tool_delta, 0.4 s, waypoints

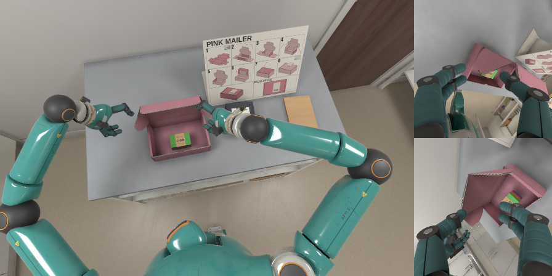R -2 726 314, -55 70 45, 49 71 -51, 56, tips 0 -37 145, 12 36 146, -12 35 147. L -282 757 308, 35 91 23, 69 -42 59, 58, tips 0 38 145, 12 -37 147, -12 -37 146. Base. Camera 1852, 1 95 31, 100 -1 0

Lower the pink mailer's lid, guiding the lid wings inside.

R553509490465485453503t500499500i500501500m500502500 L515519504500495496499t500500500i500500500m500500500 B500500500
